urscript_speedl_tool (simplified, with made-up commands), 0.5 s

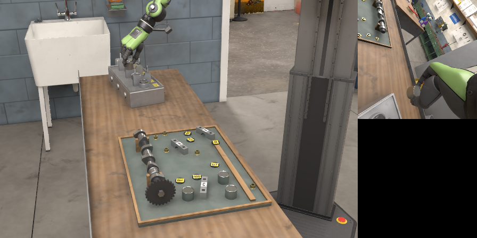R -200 507 1590, -27 94 23, -63 0 -77, 15, tips 15 26 124, 15 68 125, 7 45 63, -10 43 56. Base. Camera 1562, -1 43 90, 100 1 0

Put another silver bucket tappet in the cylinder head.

speedl(in_tool([0.002, 0.002, 0.000, 0.00, 0.00, 0.00]), a=5)
rq_move(254)
set_thumb([0.000, 0.000, 0.000])
set_index([0.000, 0.000, 0.000])
set_middle([0.000, 0.000, 0.000])
set_ring([0.000, 0.000, 0.000])
set_base([0.025, -0.003, -0.402])
